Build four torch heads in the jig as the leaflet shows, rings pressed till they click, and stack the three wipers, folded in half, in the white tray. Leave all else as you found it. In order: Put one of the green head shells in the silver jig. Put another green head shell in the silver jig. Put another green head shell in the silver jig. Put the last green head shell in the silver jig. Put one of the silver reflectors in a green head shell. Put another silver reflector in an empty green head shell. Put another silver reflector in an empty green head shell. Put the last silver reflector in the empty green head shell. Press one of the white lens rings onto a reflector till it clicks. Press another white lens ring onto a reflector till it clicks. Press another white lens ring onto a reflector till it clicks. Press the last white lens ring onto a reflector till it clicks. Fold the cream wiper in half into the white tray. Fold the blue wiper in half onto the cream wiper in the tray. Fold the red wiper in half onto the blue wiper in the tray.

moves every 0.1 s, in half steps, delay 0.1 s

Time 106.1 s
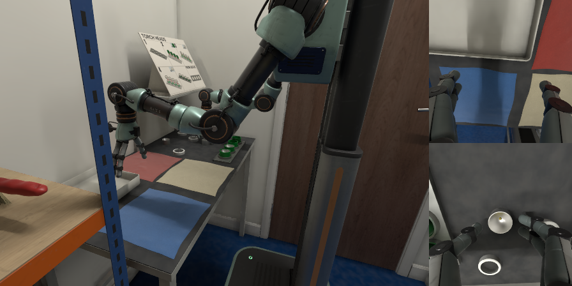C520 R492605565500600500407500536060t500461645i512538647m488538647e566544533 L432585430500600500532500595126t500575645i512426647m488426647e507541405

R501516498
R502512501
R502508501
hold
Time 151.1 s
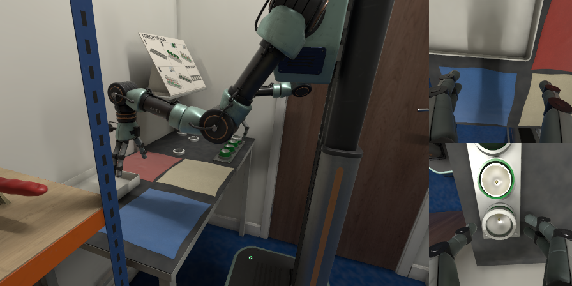C520 R536600567500600500407500537079t500451646i512548646m488548646e613527554 L432585430500600500532500595126t500575645i512426647m488426647e506541405

R476484504497522503500
R469490506497526503500
R463494507497530505500
R463496507495530505500
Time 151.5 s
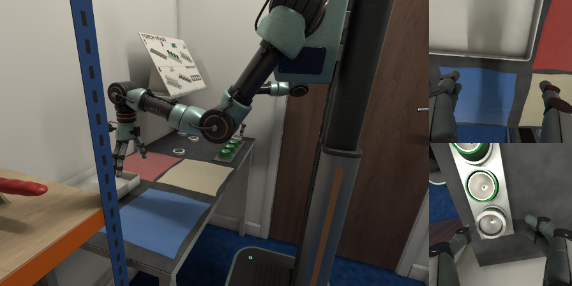C520 R530597568498600498414499550079t500451646i512548646m488548646e609528555 L432585430500600500532500595126t500575645i512426647m488426647e506541405

R463498507495530505500
R463498507497530503500
R463498507497532503500
R464498505497532505500
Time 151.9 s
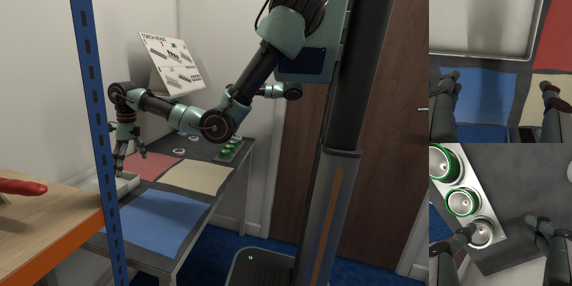C520 R522597570494600496428499569079t500451646i512548646m488548646e602533553 L432585430500600500532500595126t500575645i512426647m488426647e506541405

R465496505497530505500
R465496507497530505500
R463498507497530505500
R463498507497532503500
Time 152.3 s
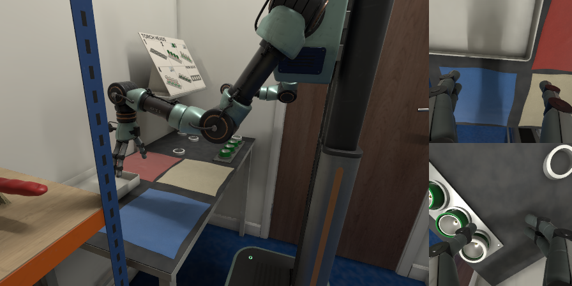C520 R514597572490599494446499584079t500451646i512548646m488548646e596536551 L432585430500600500532500595126t500575645i512426647m488426647e506541405

R465498505499532504500
R470500504500530506500
R472502503500530506500
R474504503500532506500
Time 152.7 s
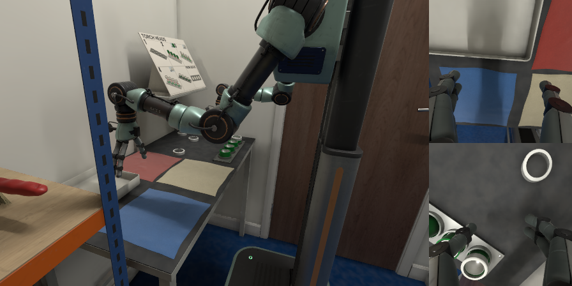C520 R506597573485599495467499594079t500451646i512548646m488548646e590538549 L432585430500600500532500595126t500575645i512426647m488426647e506541405

R472504503503532505500
R475504501503530505500
R475502501503530505500
R474504503503530505500
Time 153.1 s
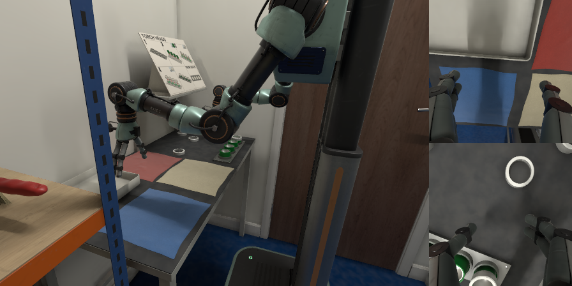C520 R499599574481598500490498600079t500451646i512548646m488548646e585540546 L432585430500600500532500595126t500575645i512426647m488426647e506541405

R474504503502530507500
R475504501502532507500
R475504501503532505500
R477504502503530505500
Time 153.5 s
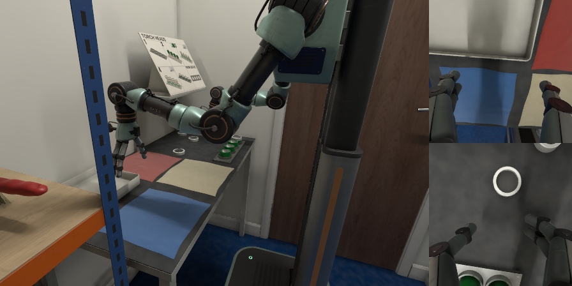C520 R493600575477597507514497599079t500451646i512548646m488548646e581542542 L432585430500600500532500595126t500575645i512426647m488426647e506541405

R475504501503530505500
R474504503503528505500
R472506505503524505500
R471508507503520505500
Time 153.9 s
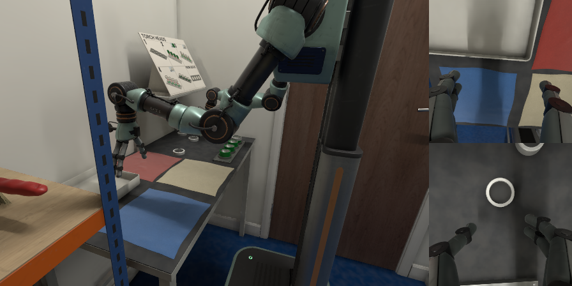C520 R488601576476596513536496593079t500451646i512548646m488548646e575544538 L432585430500600500532500595126t500575645i512426647m488426647e506541405

R471512509501514502500
R470514511499508502500
R472514511
R478510511
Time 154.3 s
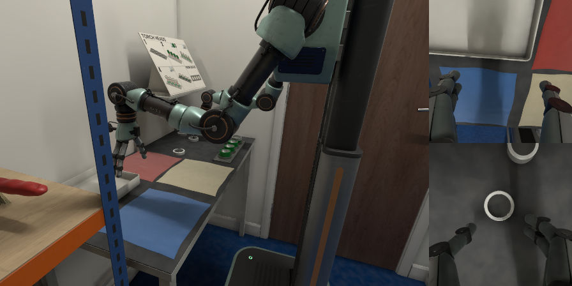C520 R481604579476596516546496589079t500451646i512548646m488548646e567544536 L432585430500600500532500595126t500575645i512426647m488426647e507541405

R486506507502500501500
R491502504
hold
hold
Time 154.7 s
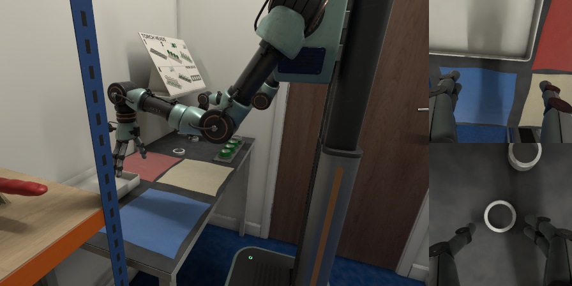C520 R477607580476596517547496588079t500451646i512548646m488548646e563543536 L432585430500600500532500595126t500575645i512426647m488426647e507541405

R502498499
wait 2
R500500500
R498502501
R496504501
